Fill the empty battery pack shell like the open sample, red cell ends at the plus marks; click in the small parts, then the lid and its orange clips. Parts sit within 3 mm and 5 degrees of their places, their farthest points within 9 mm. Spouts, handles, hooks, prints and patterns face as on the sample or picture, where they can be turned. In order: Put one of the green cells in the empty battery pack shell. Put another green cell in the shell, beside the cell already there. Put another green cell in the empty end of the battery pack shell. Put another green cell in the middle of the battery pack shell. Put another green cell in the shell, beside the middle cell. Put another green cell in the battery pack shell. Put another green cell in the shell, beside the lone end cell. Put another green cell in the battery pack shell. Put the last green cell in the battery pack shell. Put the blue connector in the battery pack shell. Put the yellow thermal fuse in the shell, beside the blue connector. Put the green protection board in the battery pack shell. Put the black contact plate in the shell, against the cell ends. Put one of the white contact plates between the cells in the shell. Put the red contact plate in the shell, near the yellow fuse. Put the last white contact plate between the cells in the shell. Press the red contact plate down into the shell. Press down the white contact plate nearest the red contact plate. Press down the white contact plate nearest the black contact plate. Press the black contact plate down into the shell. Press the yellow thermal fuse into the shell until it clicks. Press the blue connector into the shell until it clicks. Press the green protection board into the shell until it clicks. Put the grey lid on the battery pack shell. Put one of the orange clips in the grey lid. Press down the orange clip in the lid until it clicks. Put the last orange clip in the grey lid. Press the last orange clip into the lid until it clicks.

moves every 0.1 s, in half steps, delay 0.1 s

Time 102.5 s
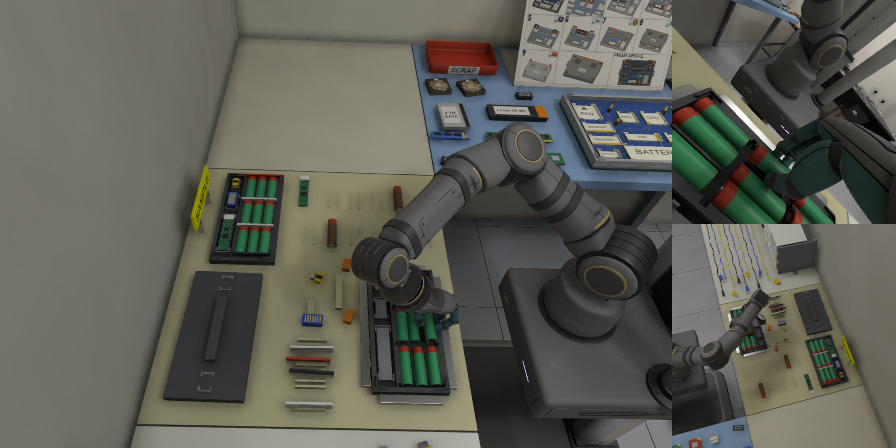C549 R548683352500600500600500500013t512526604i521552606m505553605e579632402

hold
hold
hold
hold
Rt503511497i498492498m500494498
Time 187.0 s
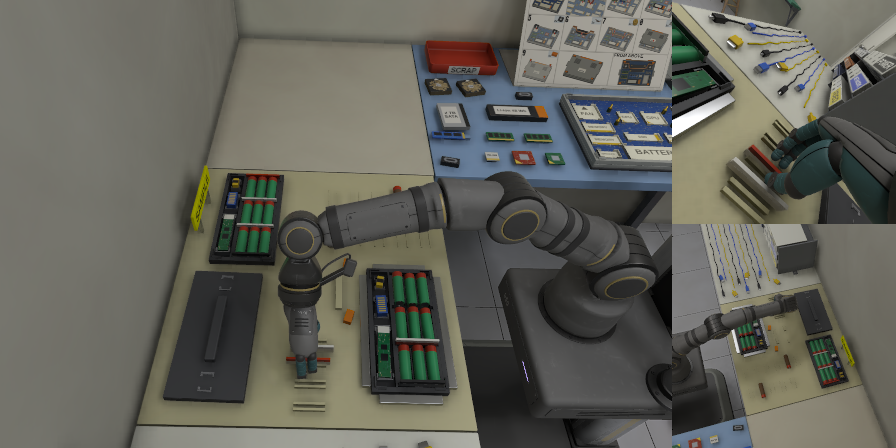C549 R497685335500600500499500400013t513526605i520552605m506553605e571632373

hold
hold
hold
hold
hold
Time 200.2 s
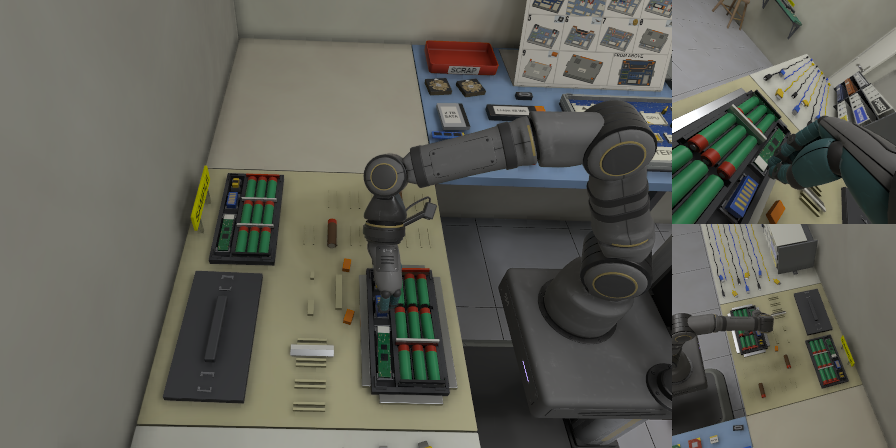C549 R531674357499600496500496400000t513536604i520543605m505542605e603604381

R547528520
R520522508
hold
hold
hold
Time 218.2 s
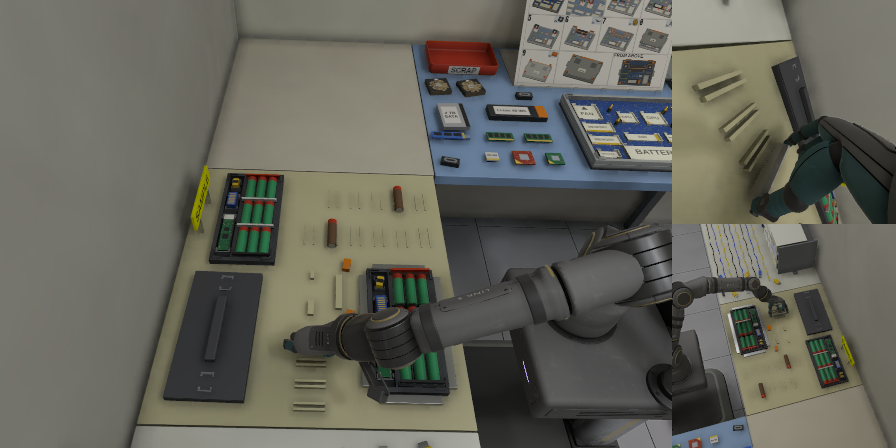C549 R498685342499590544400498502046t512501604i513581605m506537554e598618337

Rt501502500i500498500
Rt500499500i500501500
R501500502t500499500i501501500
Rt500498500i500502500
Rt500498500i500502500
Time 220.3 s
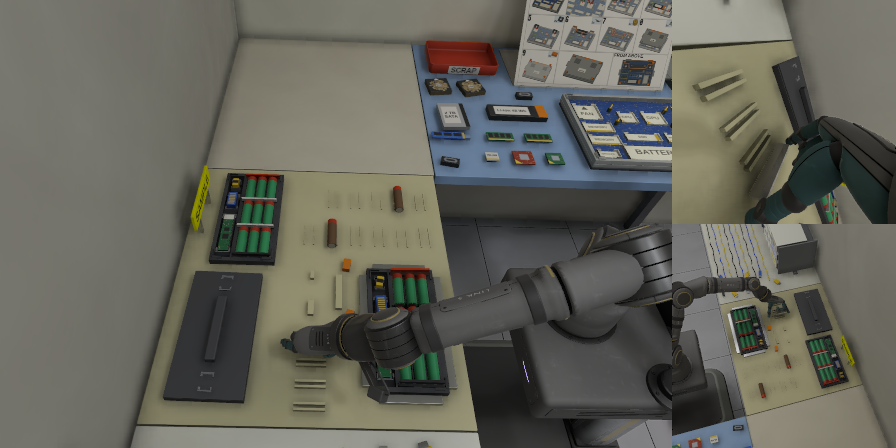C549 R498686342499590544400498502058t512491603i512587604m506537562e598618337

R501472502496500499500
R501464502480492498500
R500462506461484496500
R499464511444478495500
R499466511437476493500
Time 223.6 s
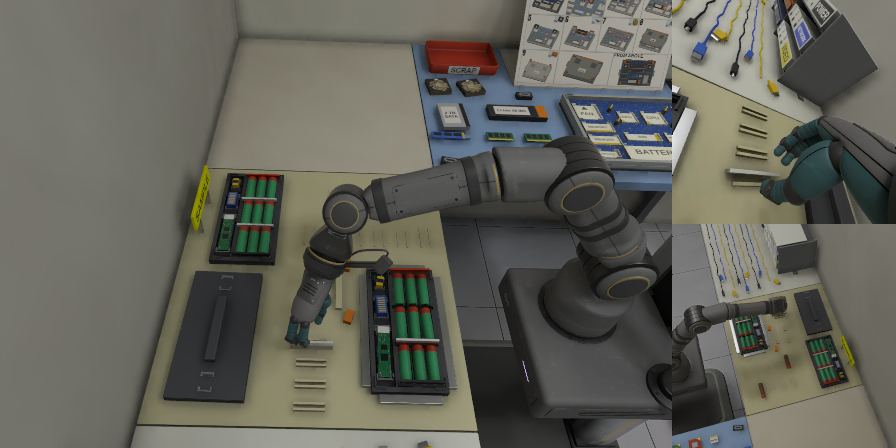C549 R497676344500600501450501413025t512519605i520558605m505557605e586613372

R496504508498412501500t500503500i500496500m500497500
R500514506498438501500t501500500i500499500m500499500
R501516504500464500500t501504499i500496499m500497499
R501512504500482500500t500502500i500499500m500499500
R501504502t500504499i500499499m500498499
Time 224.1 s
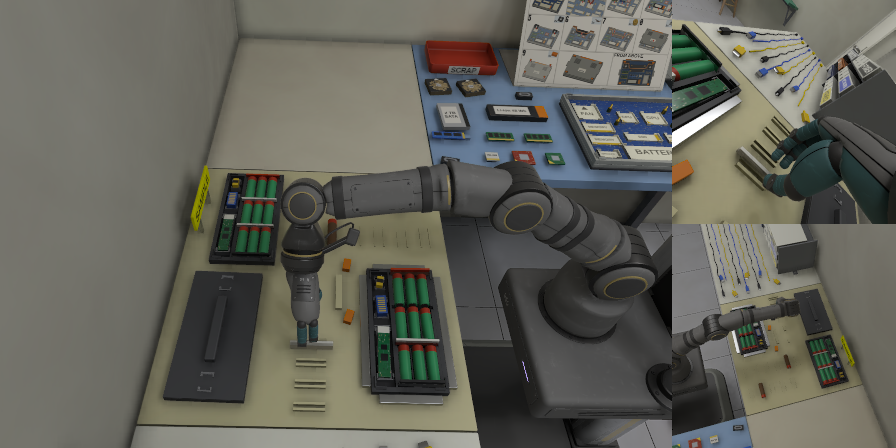C549 R497678345500600500499500400015t513526604i520552605m505553605e573629375

Rt500505498i500498499m500497499
Rt500499500i500501500m501500500
hold
Rm500502501
Rt500499501
R500498500
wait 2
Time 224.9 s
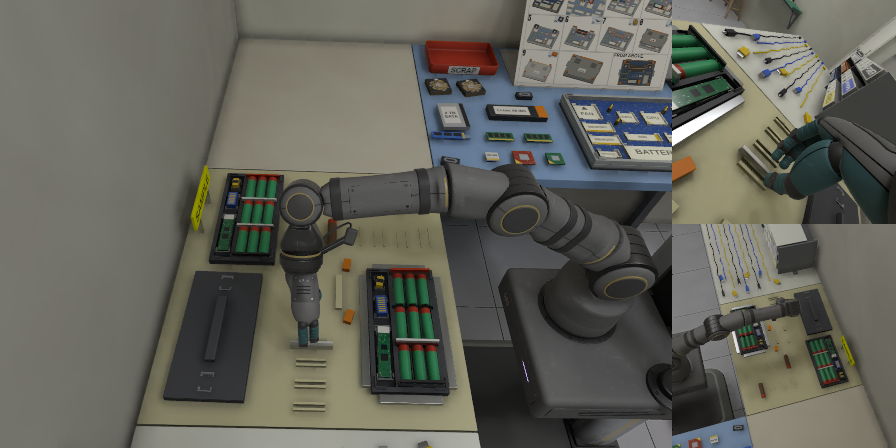C549 R497678345500600500501500400014t513526605i520553605m505553605e572630375

hold
R504512492499502498500
R508526487499504498500
R508536485
R506536492
R501526497
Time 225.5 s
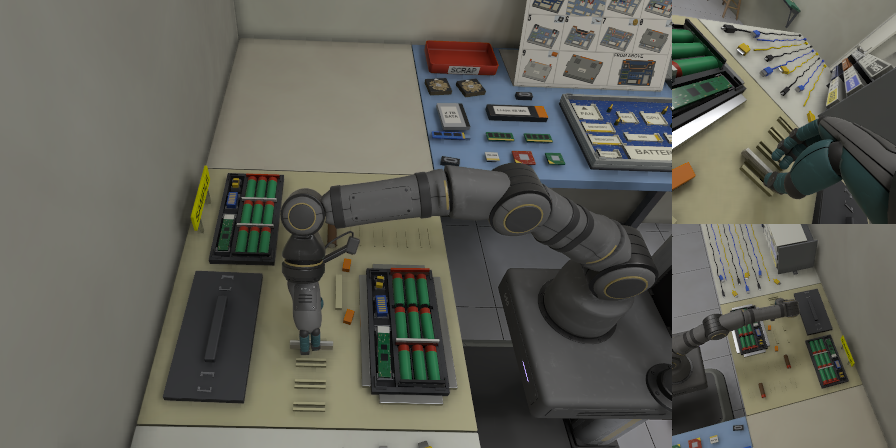C549 R498682343500600500499500400014t513526605i520553605m505553605e572629374

hold
hold
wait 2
Rt500506500i500497501m500495500
hold
Rt500506500i500495500m500495500
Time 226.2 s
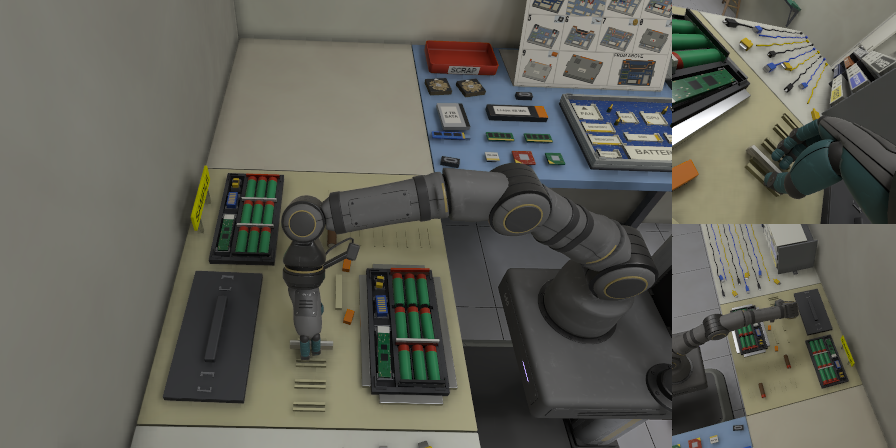C549 R498685343500600500499500400013t513527605i520553605m505552605e572629374

Rt500506500i500493500m500495500
Rt500505500i500494500m500495500
Rt500501500i500494500m500500499
Rt500505498i500498499m500498499
Rt501510496i499497498m500497498
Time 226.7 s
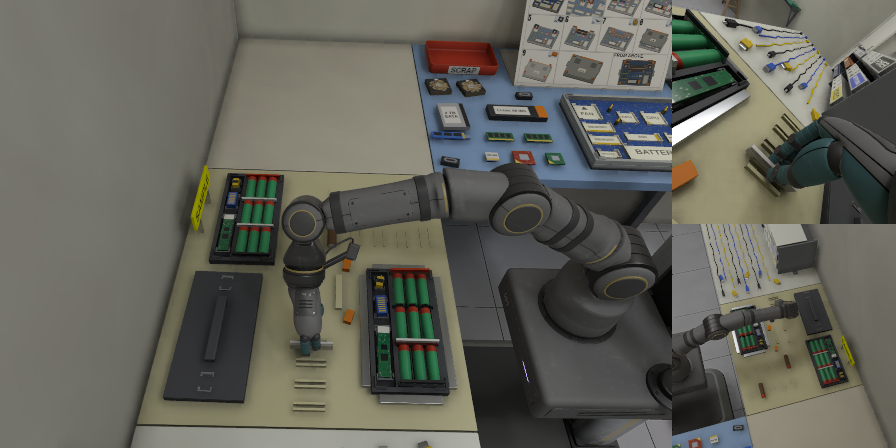C549 R498684343500600500499500400002t513532606i520546607m505547605e572629374

Rt501512495i498496497m500495498
hold
Ri499495497
Rt501510497
hold
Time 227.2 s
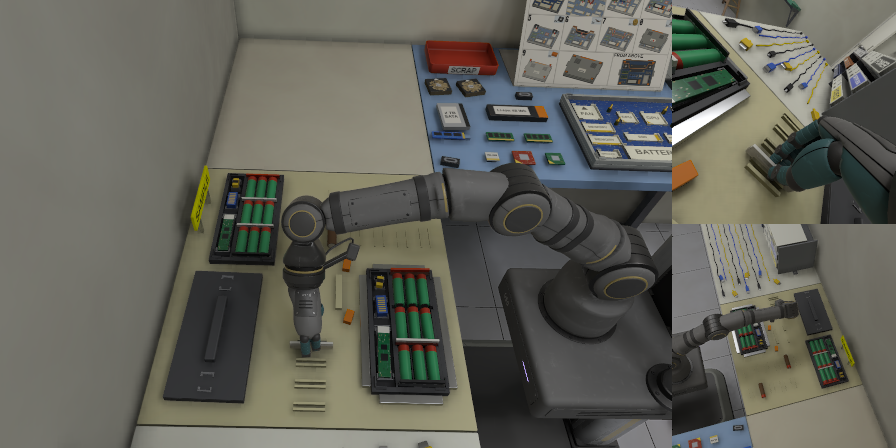C549 R498685343500600500499500400000t513534604i520547606m506546605e572629374

hold
R501482502
R505462503
R527442512
R557434526
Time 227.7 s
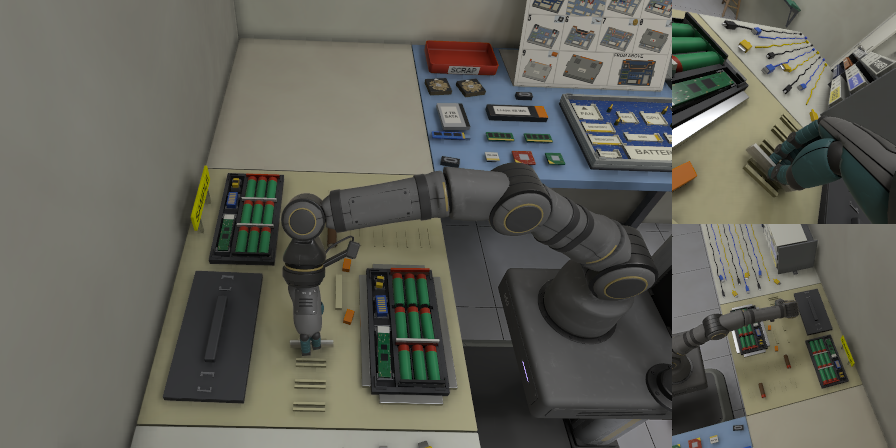C549 R498682343500600500499500400000t513534605i520546606m506546605e573629374

R596448542497500499500e589402515
R628470555496500499500
R647490563494500500500
R655498567494500500500
R649502563
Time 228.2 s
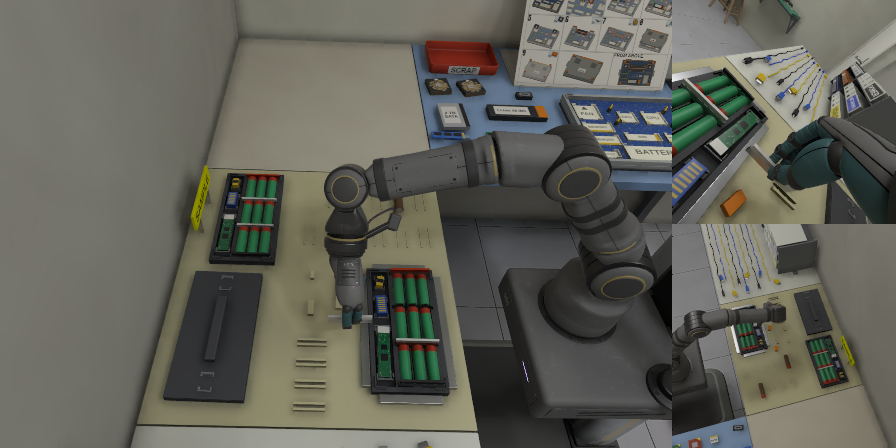C549 R516674351500600498499498400000t513534605i520546606m506546605e590611377

R634506555495498497500
R597518540
R559526525
R525524513
hold
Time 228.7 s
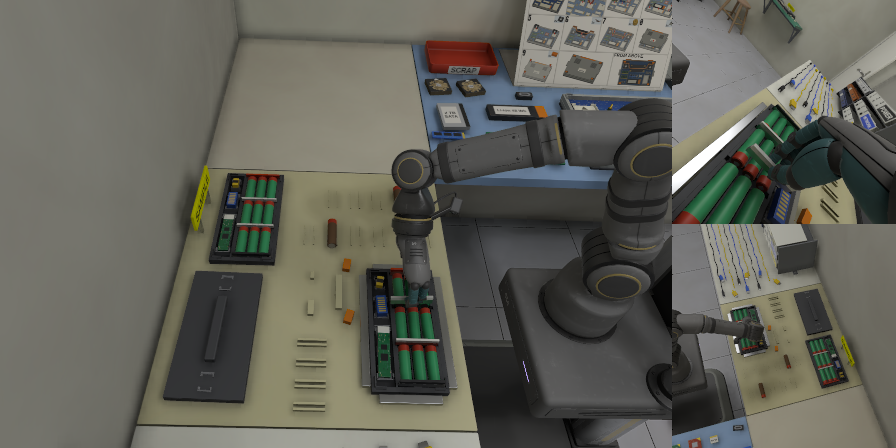C549 R541676361500600495500495400000t513534605i520546606m506546605e609601377

hold
hold
hold
R501502502498496501500
R499506504494492502500
R500510506
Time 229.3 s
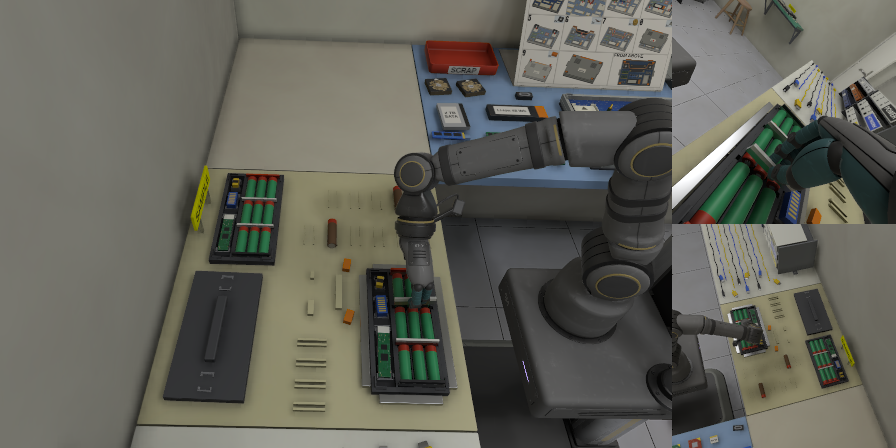C549 R542678361500600495500495400000t513534605i520546606m506546605e609602377

R499512504
R501514502498498501500
R500512500t502510497
R500510500
R499508498
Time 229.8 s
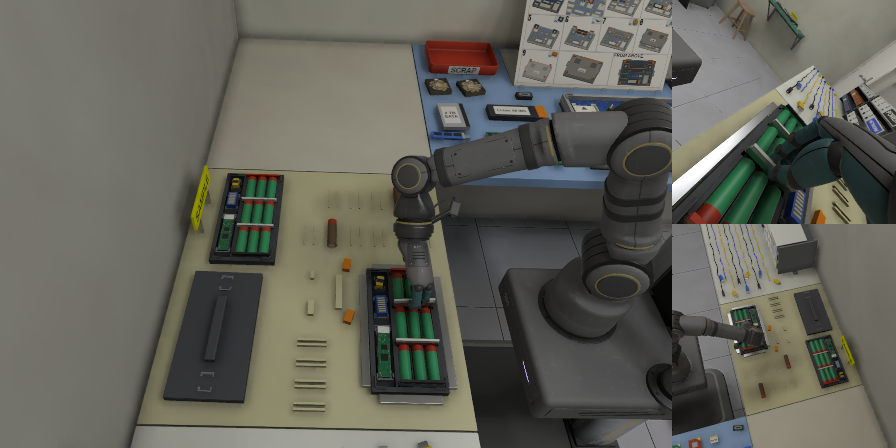C549 R542680362500600492504492400000t513534605i520546606m506546605e607602378

R499506498
R499508498
R498508501
R498508501
hold
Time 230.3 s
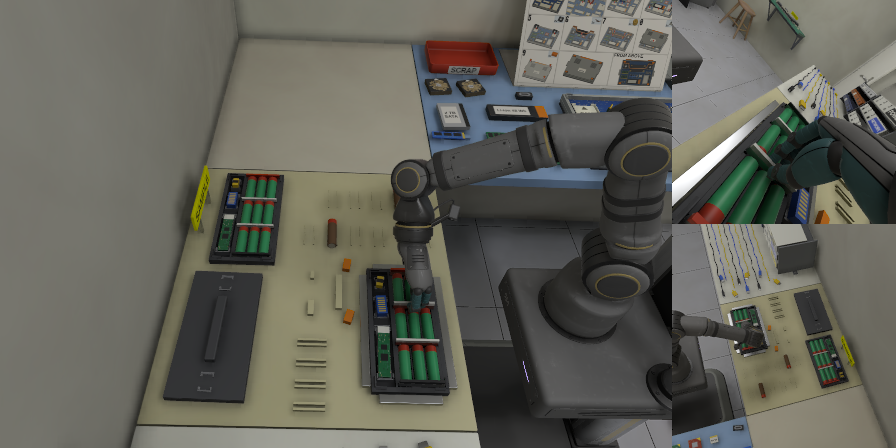C549 R542682362500600492504492400000t513534605i520547606m506546605e607602378

hold
R498500501
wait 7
Rt501508497
Rt500504499i499497499m500498499
Rt500499500i500501500m500501500
hold
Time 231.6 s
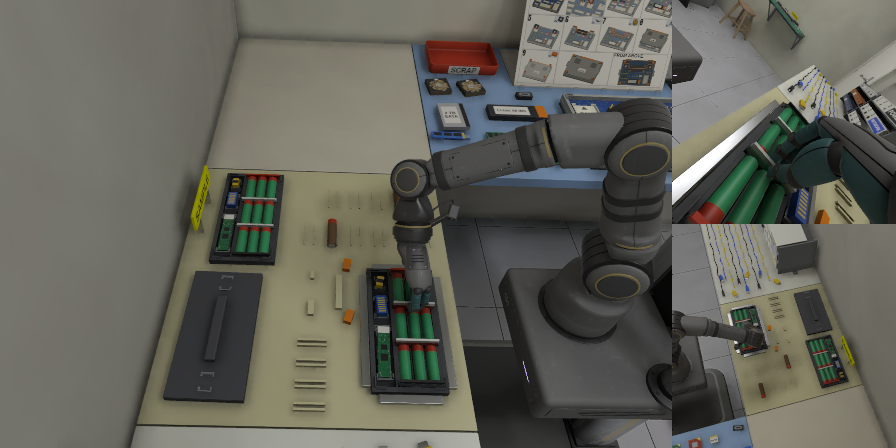C549 R542682362500600492504492400000t514534605i520547606m506546605e607602378

Rt500498500i500502500m500502500
Rt500498500i500502500m500502500
Rt500496500i500503500m500503500
Rt499492500i500504500m500505500
Rt499491500i500502500m500503500
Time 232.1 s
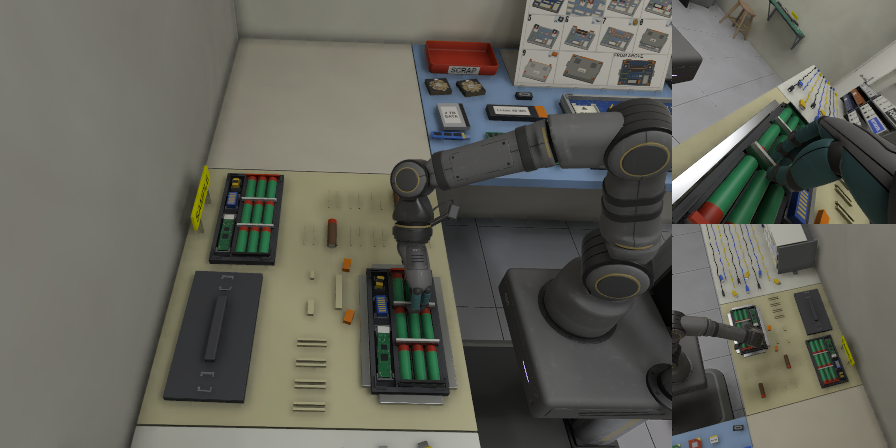C549 R542682362500600492504492400005t514533605i520550606m506550606e607602378

Rt499491500
Rt499493500
R501490502t499495500
R501476502i500500499
R499466509500520500500t499500500
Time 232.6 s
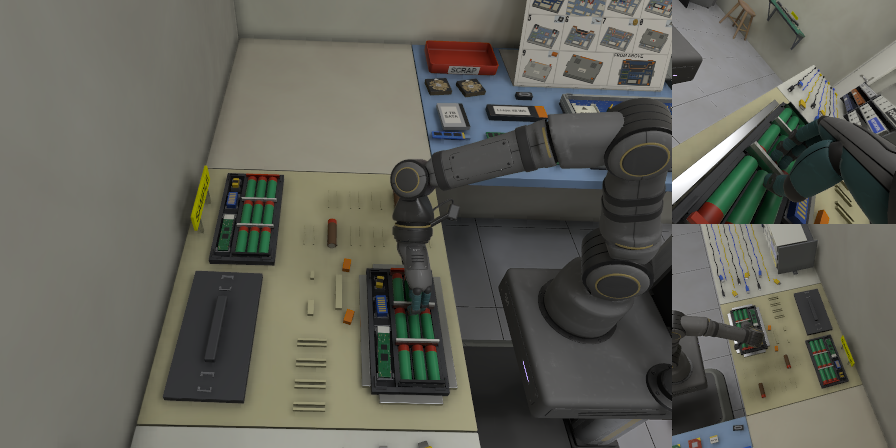C549 R542681362500600492504492400016t513524604i520552606m506553606e607602378

R494464519498548501500t500503501
R492472532498580501500t500504500
R488484540496600501500
R487494544496610501500
R486498547494614502500t500501500
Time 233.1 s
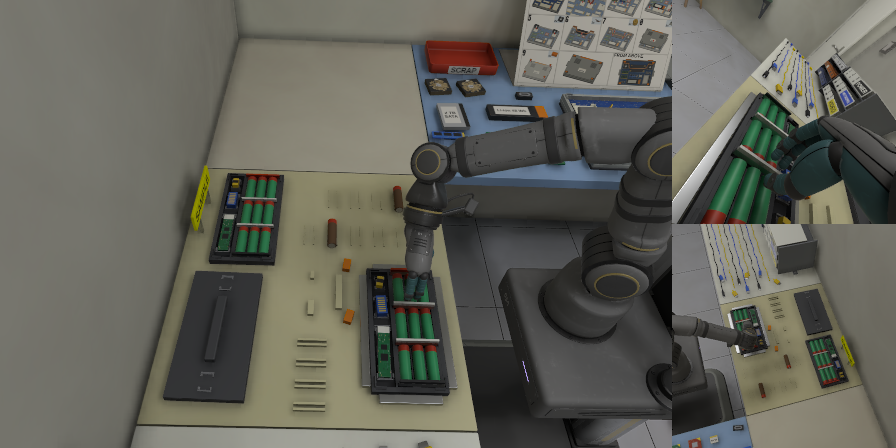C549 R541675366496600492469491405014t513526604i520552605m506553606e617600376

R486498547497616503500
R486500547497616503500
R487500544499612504500
R488500542499604504500
R490504533499586504500
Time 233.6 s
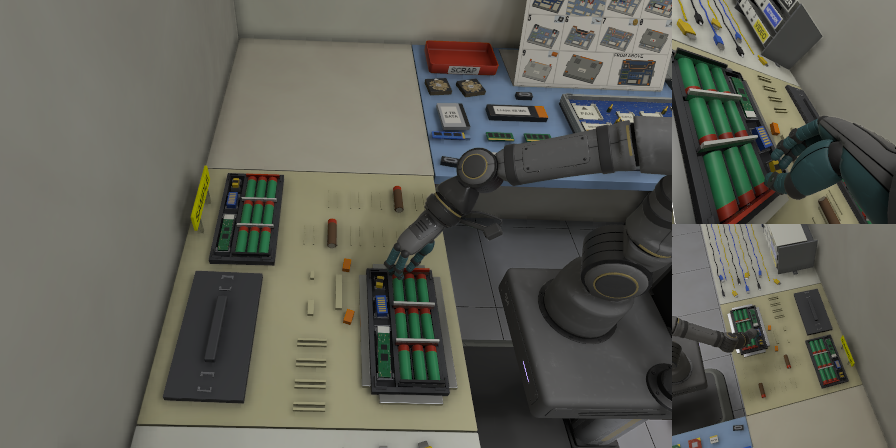C549 R538675375489599495410488458013t513527604i520552605m506553606e633599370

R491508524499562504500
R492510515499536503500
R496508508
R499504503500506500500
hold
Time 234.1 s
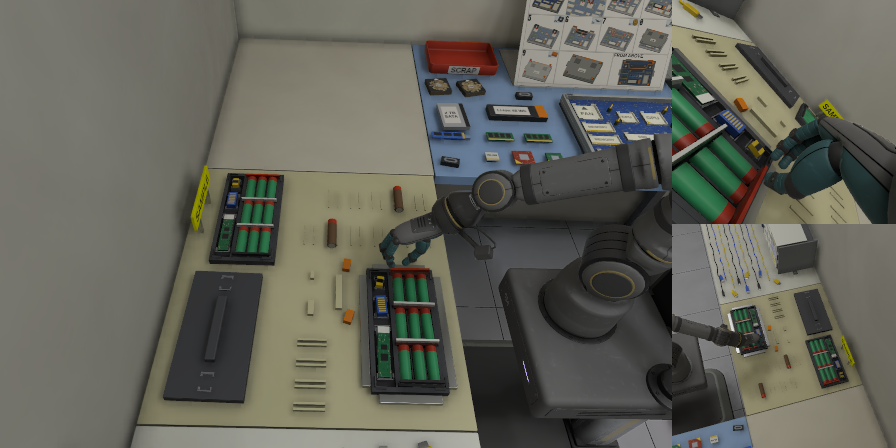C549 R536677380486599500401486499013t513527604i520552605m506553606e637600365

hold
R498500501
hold
hold
R498502501
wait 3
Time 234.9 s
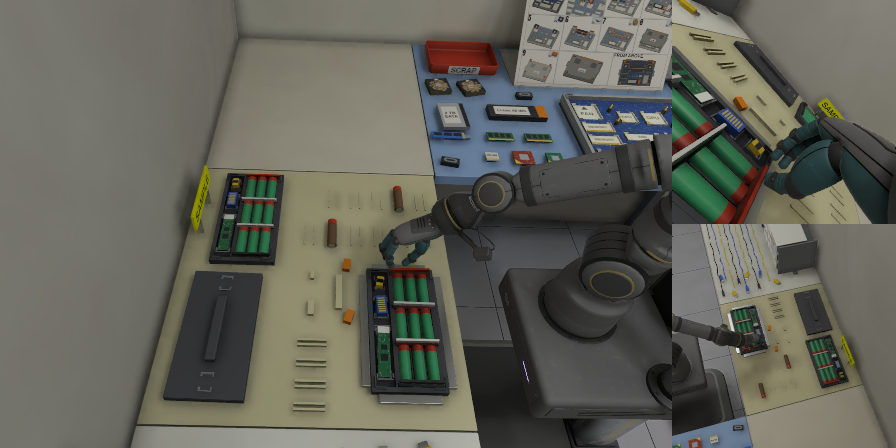C549 R536677380486599500401486500013t513527604i520552605m506553606e637600365

R498502501t500499500
R499508503t500495500i500504500m500504500
R499516503
R499522503
R498522501t500499500
R498524501t500499500
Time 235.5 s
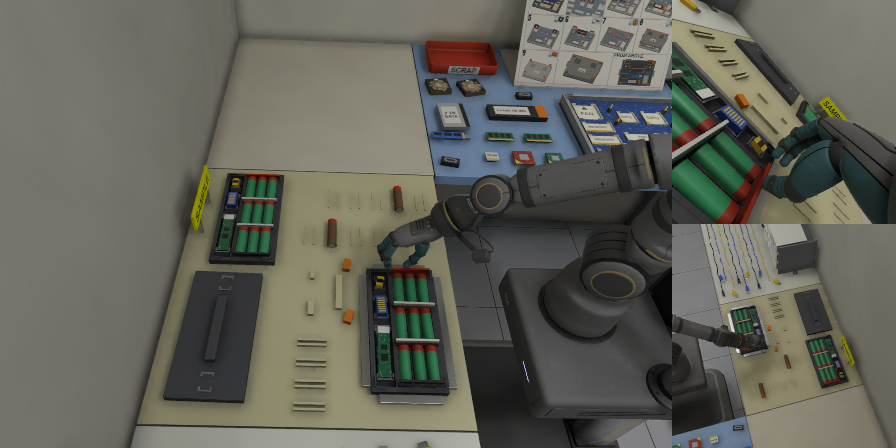C549 R536679380486599500401486500021t513523604i520556605m506556606e636600366

R498524501
Rt500497501
R500516500
Rt500492502
Rt500490503
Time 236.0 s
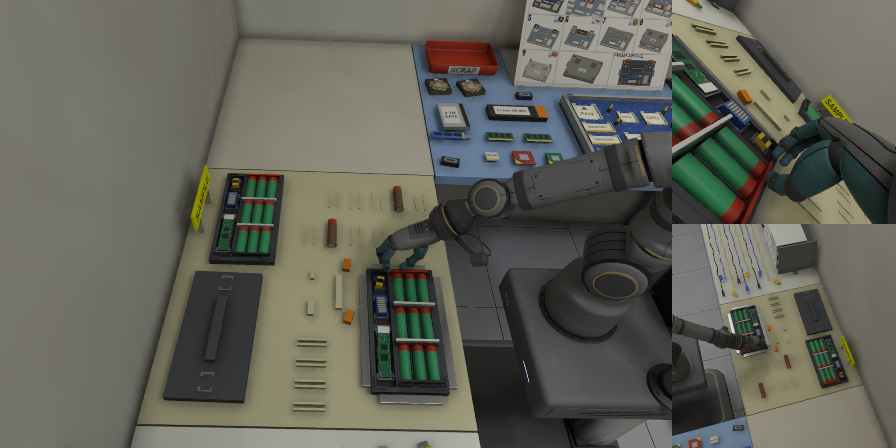C549 R536681380486599500401486500016t513528603i520556605m506556606e634599368

Rt501489503
Rt501487503
Rt501486503
R499510496t501485503
R498508494t501484503
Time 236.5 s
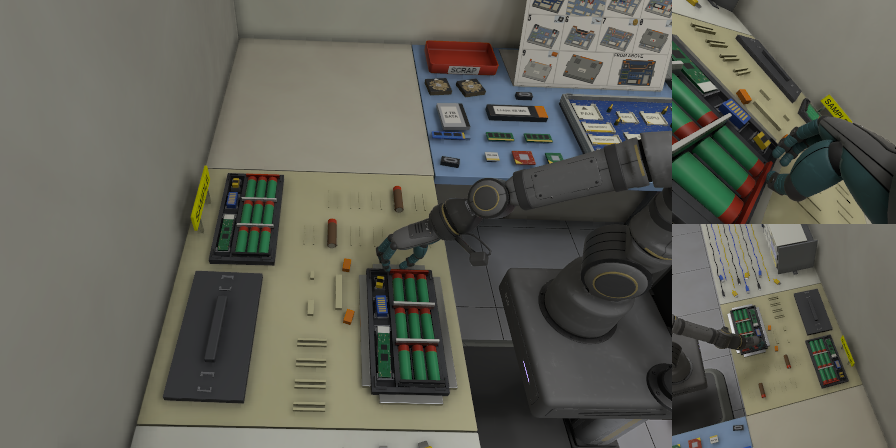C549 R536681381486599500401486500016t513528603i520556605m506556606e634599368

R500506494t501483503
R500504494t501482503
Rt501481502
R501506496
Rt501485501
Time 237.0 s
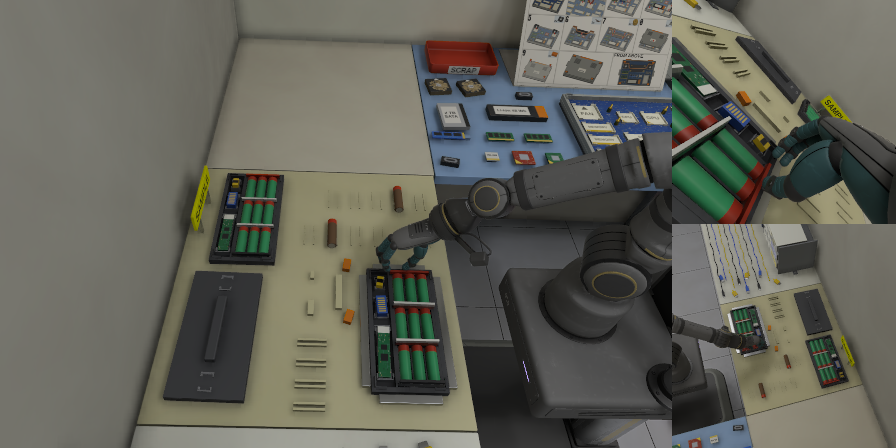C549 R536681380486599500401486500023t513521605i520556605m506556606e634599367

Rt501488501
Rt501491501
Rt500493501
Rt500495500
Rt499496500
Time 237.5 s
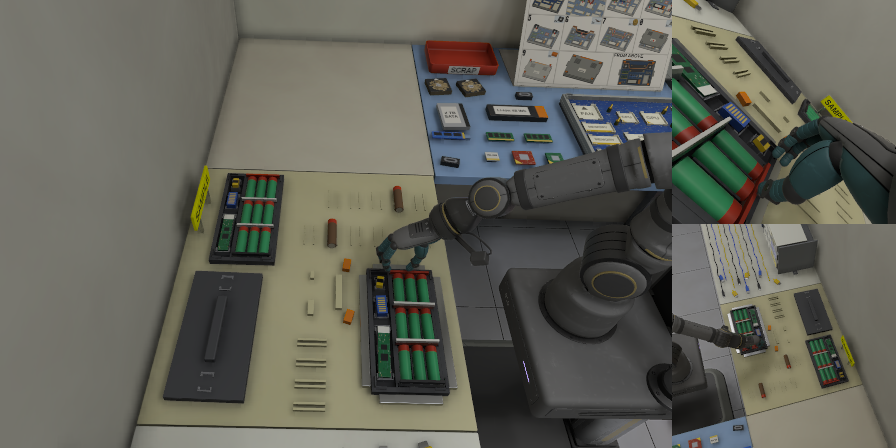C549 R536680380486599500401486500028t514516606i520556605m506556606e635599367

Rt499498500
Rt499499500
Rt499500500
Rt499501500
Rt499502500
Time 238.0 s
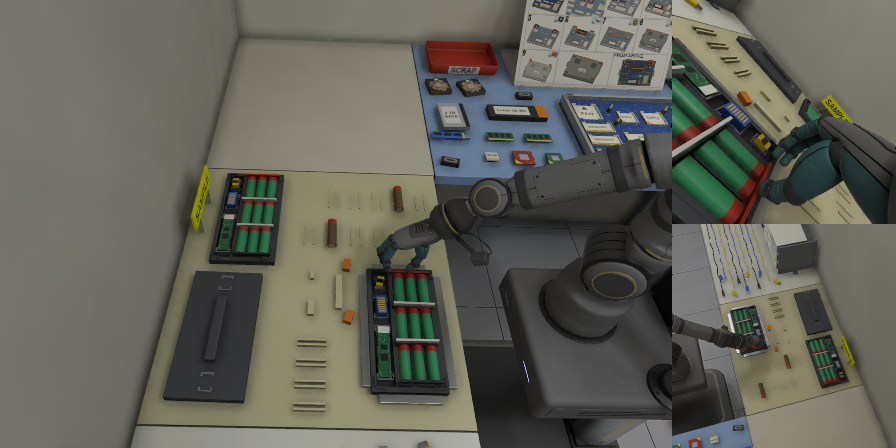C549 R536681380487599500401487500027t513517605i520556605m506556606e635599367

Rt499503500
Rt498503500
Rt498504500
Rt498505500
Rt499506500
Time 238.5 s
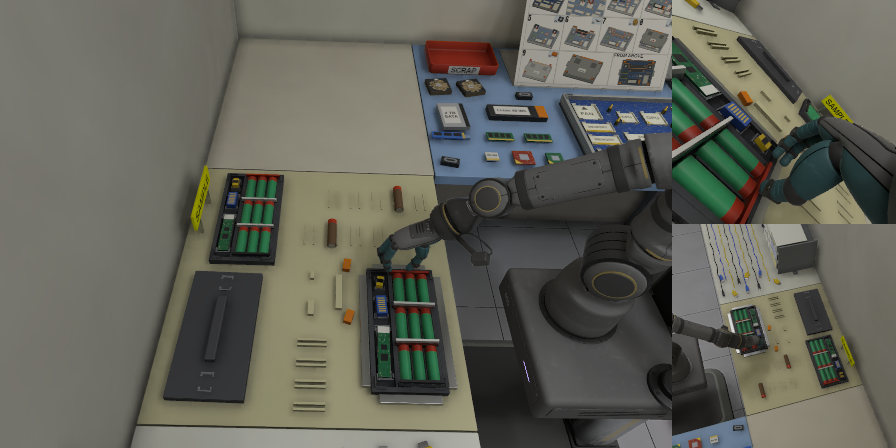C549 R537681380487599500401487500026t513517605i520556605m506556606e635599367

Rt499507500
hold
Rt499508499
hold
hold
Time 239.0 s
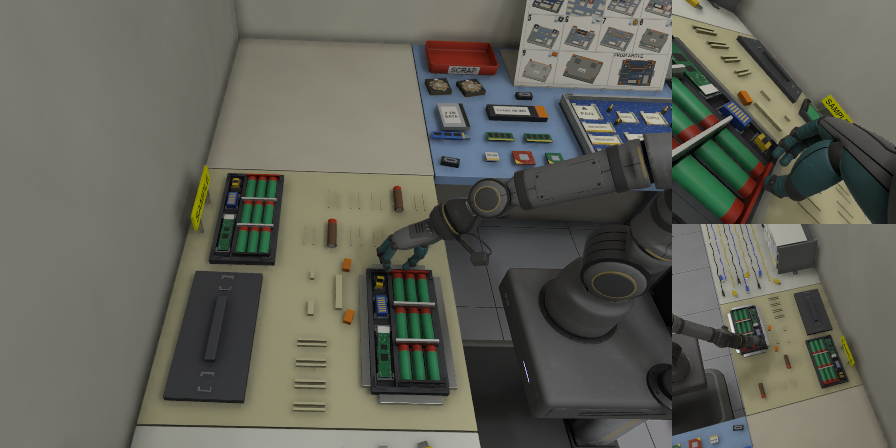C549 R536681380487599500401487500019t512525604i520556605m506556606e634599367

hold
Rt501498500
Rt501496500
Rt501495501
Rt501494501
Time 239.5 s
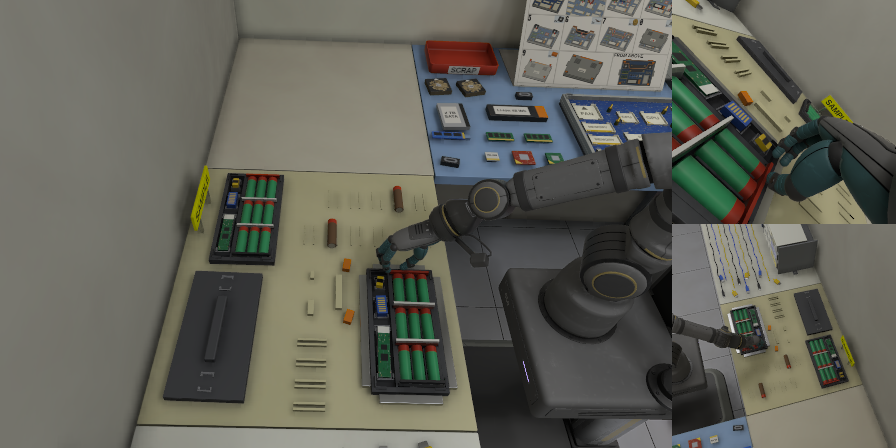C549 R536681380486599500401486500017t512527603i520556605m506556606e635599367

Rt501493502
Rt501492502
Rt502491502
R500502500t502491502
R500492500t502490502
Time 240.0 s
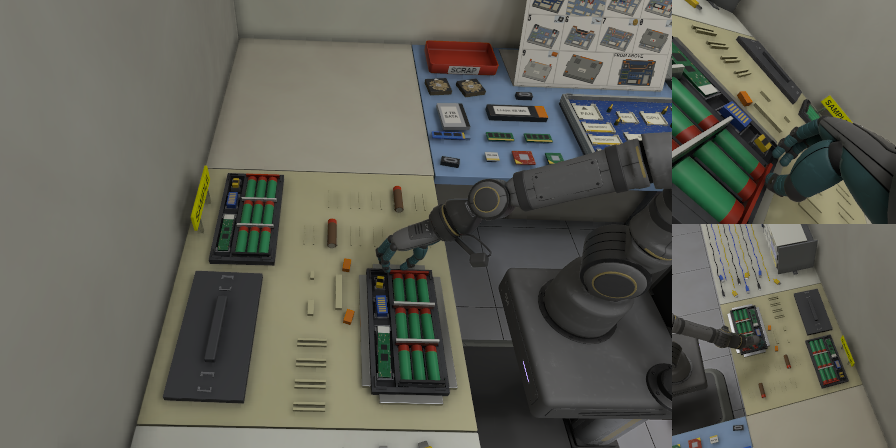C549 R536681380486599500401486500018t512526604i520556605m506556606e634599368

R501484496
R499476485t500492501
R500474466t499500500
R498482435t499504499
R498492412t499505499
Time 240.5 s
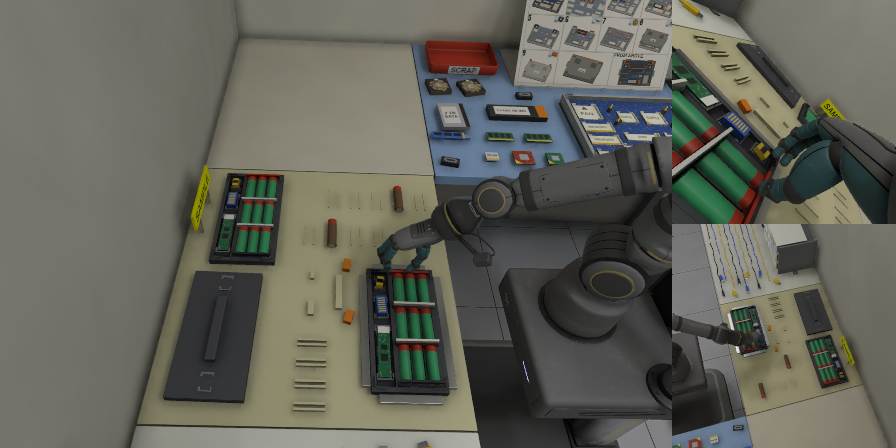C549 R536677377486599500401486500027t513517605i520556605m506556606e637600365

R499498414
R499502433
R500502462
hold
R498500494
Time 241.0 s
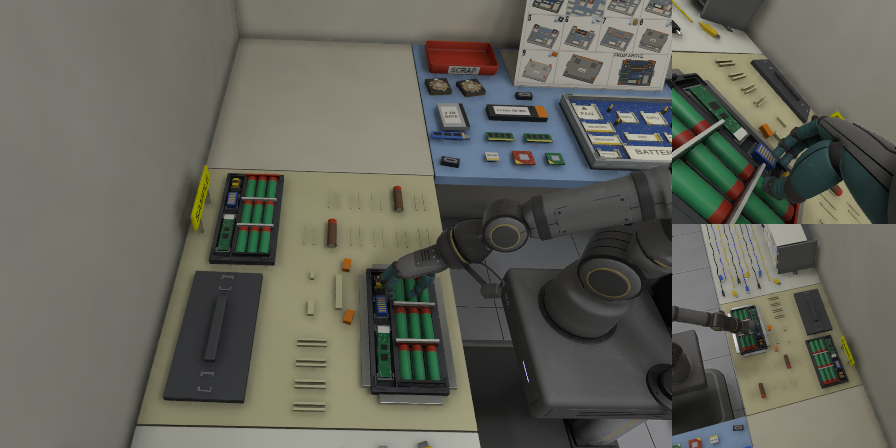C549 R536677363486599500401486500023t513521605i520556605m506556606e639601358

hold
hold
R499500503
hold
hold
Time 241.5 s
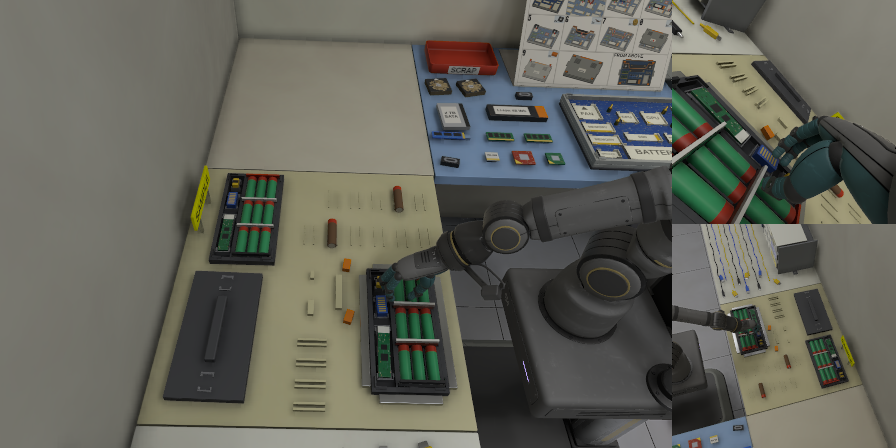C549 R536677362486599500401486500022t513521605i520556605m506556606e639601358

hold
hold
hold
hold
hold
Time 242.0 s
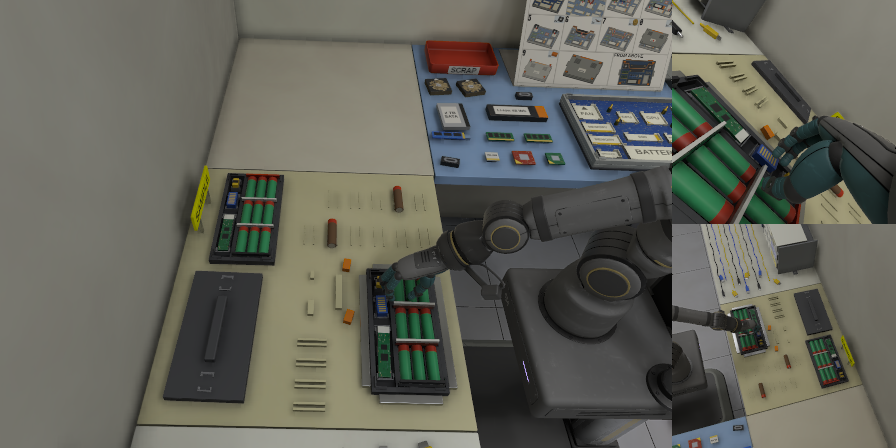C549 R536677362486599500401486500022t513521605i520556605m506556606e639601358

R511500494e514506485
R525500487
R539500483
R546502479
R537506486
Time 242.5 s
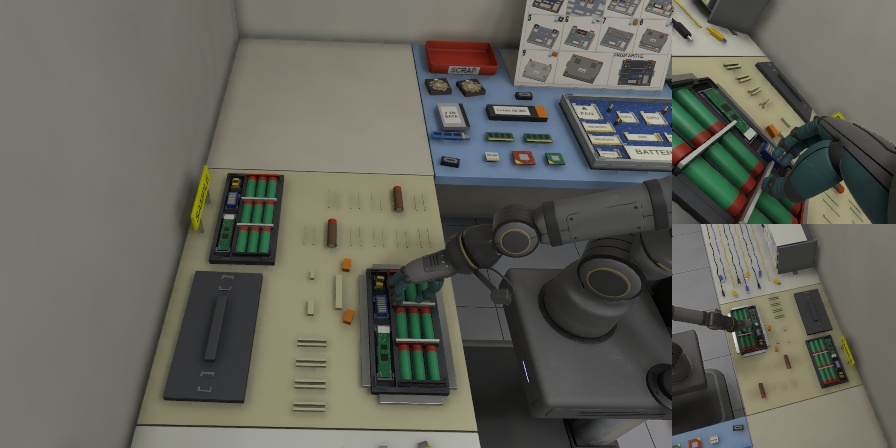C549 R540677360486599500401486500022t513521605i520556605m506556606e643603356

R527512491
R513514500
R504510505
R501506508499500498500
R499502509
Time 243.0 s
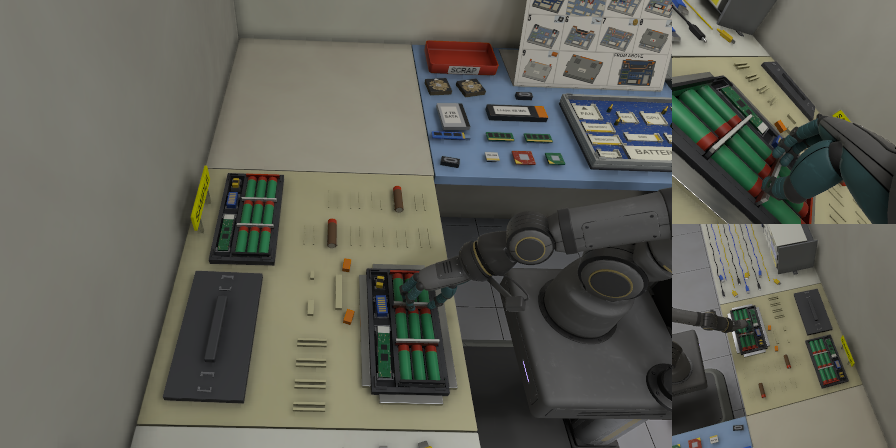C549 R545679359486599500401486500022t513521605i520556605m506556606e649605354

R498500507
hold
hold
hold
hold
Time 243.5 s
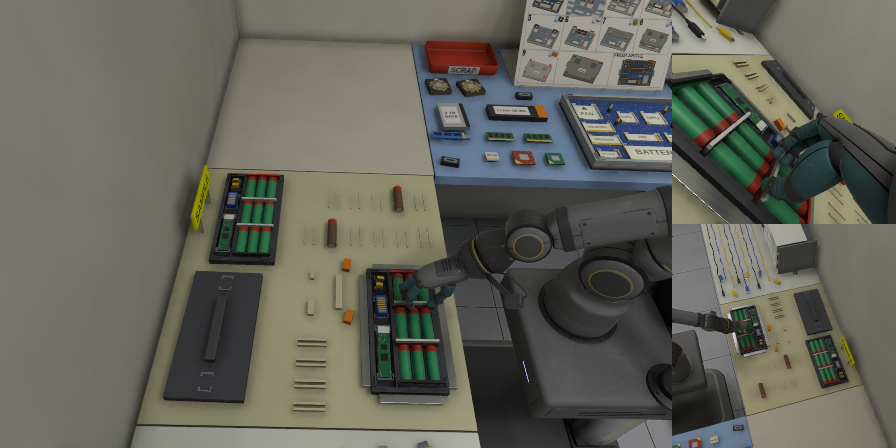C549 R545679360487599500401487500022t513521605i520556605m506556606e648605355

hold
hold
hold
hold
hold
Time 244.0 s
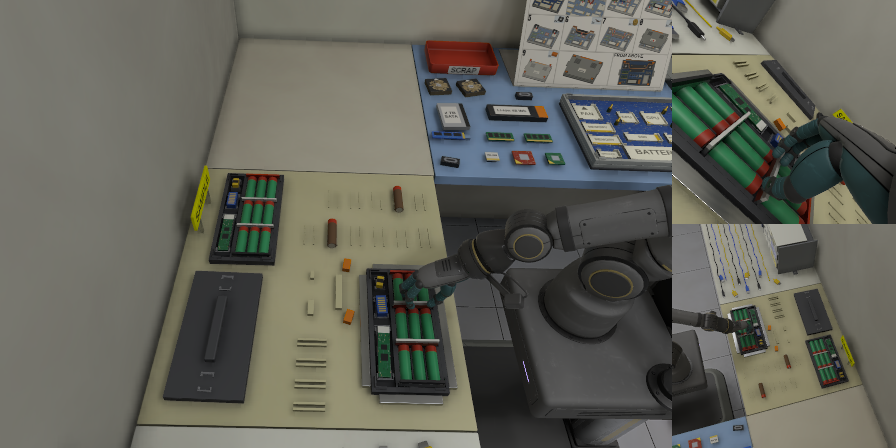C549 R545679360487599500401487500022t513521605i520556605m506556606e648605355

hold
hold
hold
hold
hold
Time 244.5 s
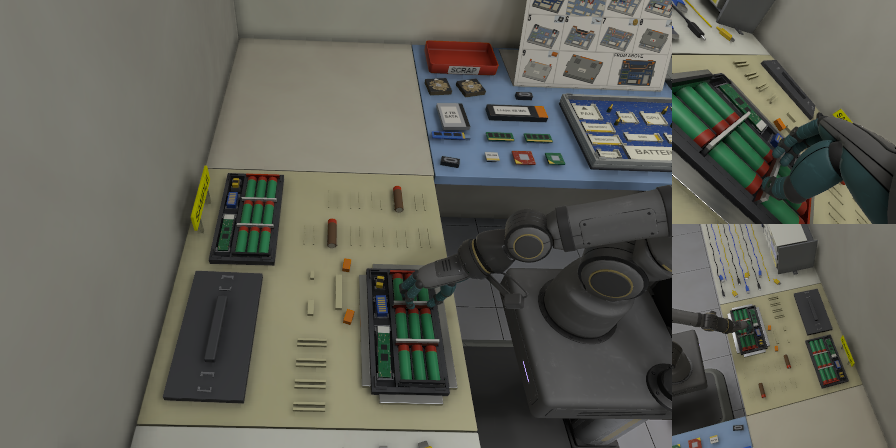C549 R545679360487599500401487500022t513521605i520556605m506556606e648605355

hold
hold
hold
hold
R497490503
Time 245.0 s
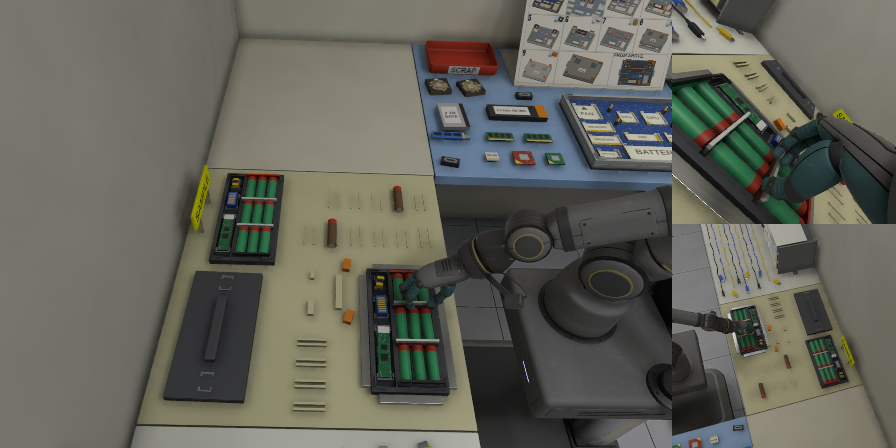C549 R545679360487599500401487500022t513521605i520556605m506556606e648605355

R491484505
R473484509
R456490512
R450496514
R458500512
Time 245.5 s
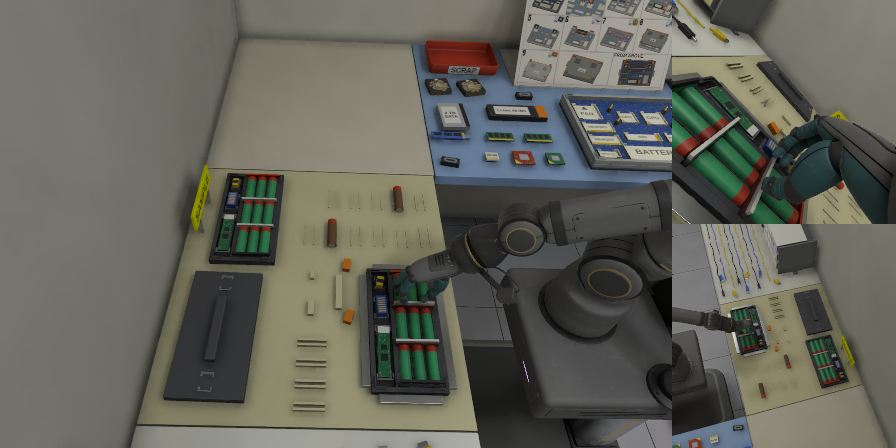C549 R540677361487599500401487500022t513521605i520556605m506556606e645604355

R473510509
R487518504
R494522502
R498524501
R500524500
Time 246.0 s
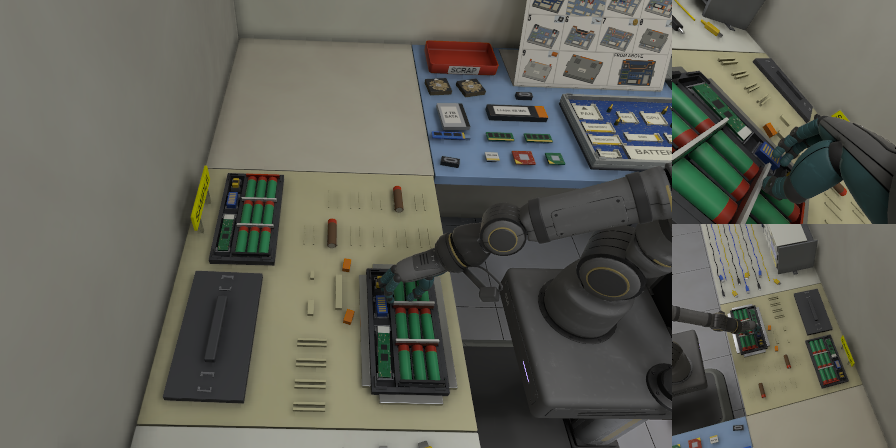C549 R536680362486599500401486500021t513523604i520556605m506556606e637601359

R500524500
R500520500
R500518500500500500500
Rt500498501
R498514501
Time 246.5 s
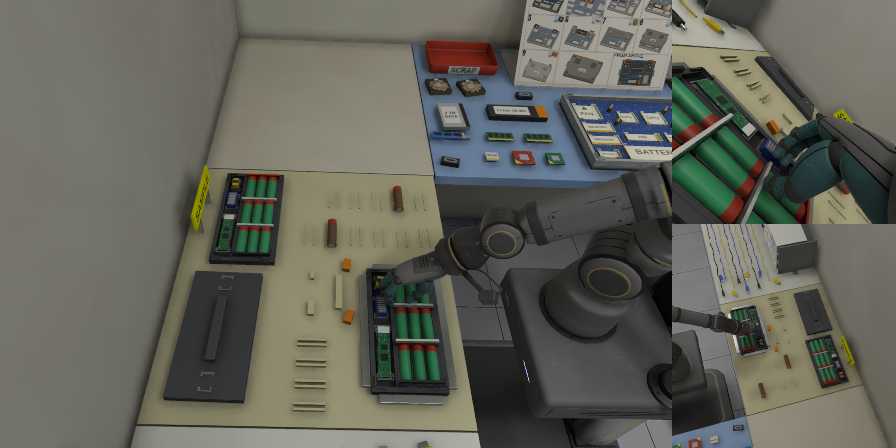C549 R536681362486599500401486500021t512523604i520556605m506556606e637601360

Rt500497501
hold
hold
Rt500496501
hold
